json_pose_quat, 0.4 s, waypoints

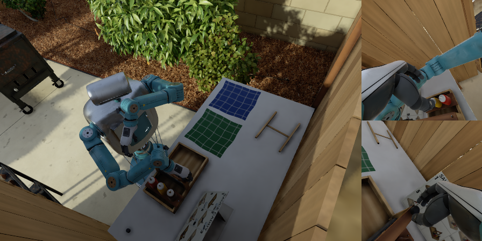R 596 -71 238, -4 -5 -100, 93 37 -6, 31, tips 15 24 124, 24 69 125, 7 71 125. L 359 -147 425, 1 0 -100, -40 92 0, 61, tips 15 -9 124, 21 -84 126, 4 -84 126. Base. Camera 977 -285 1330, -47 36 -81, 75 65 -15
{"right": {"position": [0.596, -0.071, 0.238], "rotation": [0.004, -0.561, -0.827, 0.033], "gripper": 0.031, "thumb": [0.015, 0.024, 0.124], "index": [0.024, 0.069, 0.125], "middle": [0.007, 0.071, 0.125]}, "left": {"position": [0.359, -0.147, 0.425], "rotation": [0.006, -0.204, 0.979, -0.001], "gripper": 0.061, "thumb": [0.015, -0.009, 0.124], "index": [0.021, -0.084, 0.126], "middle": [0.004, -0.084, 0.126]}, "base": [0.000, 0.000, 0.000]}

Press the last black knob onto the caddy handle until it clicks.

{"right": {"position": [0.637, -0.139, 0.267], "rotation": [0.004, -0.561, -0.827, 0.031], "gripper": 0.035, "thumb": [0.015, 0.022, 0.124], "index": [0.024, 0.072, 0.125], "middle": [0.007, 0.072, 0.125]}, "left": {"position": [0.358, -0.147, 0.425]}}
